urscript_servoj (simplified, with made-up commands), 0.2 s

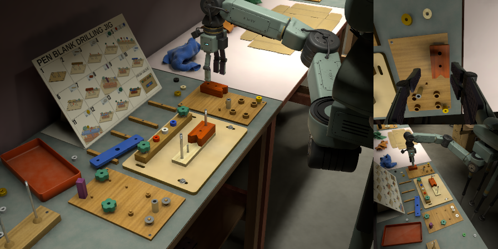R joints 71 105 -80 75 -78 104 13, 719 -309 943, -1 1 -100, -10 -99 -1, 59. Torso joints 583. Base. Camera 58 921 1668, 44 -70 -56, -86 -52 -3
servoj([1.2426, 1.8241, -1.3901, 1.3106, -1.3551, 1.8133, 0.2186])
rq_move(130)
set_torso([0.583])
set_base([0.000, 0.000, 0.0000])

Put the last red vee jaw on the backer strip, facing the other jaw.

servoj([1.2367, 1.8068, -1.4049, 1.2866, -1.3818, 1.7979, 0.1271])
